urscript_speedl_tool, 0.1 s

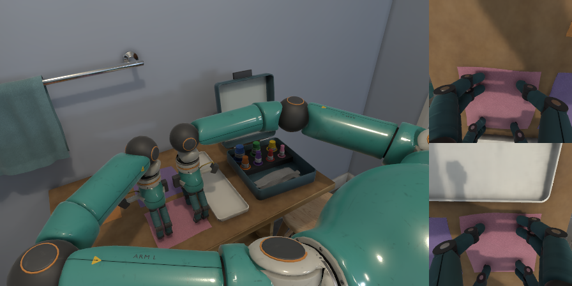R -88 575 565, 0 100 0, 49 0 -87, 53, tips 0 -36 145, 12 35 147, -12 35 147. L -180 576 514, 0 100 0, -49 0 87, 53, tips 0 36 145, 12 -34 146, -12 -35 146. Camera 593, -3 54 84, 100 5 0

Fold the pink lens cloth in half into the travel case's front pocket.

speedl(in_tool([-0.006, 0.000, 0.027, 0.00, 0.00, 0.00]), a=5) # right
rq_move(146) # right
set_thumb([0.000, 0.000, 0.000]) # right
set_index([0.000, 0.000, 0.000]) # right
set_middle([0.000, 0.000, 0.000]) # right
speedl(in_tool([0.000, 0.000, 0.000, 0.00, 0.00, 0.00]), a=5) # left
rq_move(146) # left
set_thumb([0.000, 0.000, 0.000]) # left
set_index([0.000, -0.012, 0.006]) # left
set_middle([0.000, 0.002, 0.009]) # left
